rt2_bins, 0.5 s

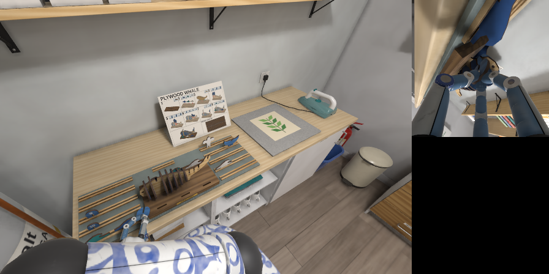R 351 190 85, 87 -40 -28, 36 16 92, 0, tips 0 -10 145, 4 7 144, -5 5 146. Base. Camera 12 110 731, 64 -36 -68, -50 -87 0

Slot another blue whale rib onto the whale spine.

0 142 142 148 116 152 155 184 128 128 128 128 128 128 128 128 128 128 128 128
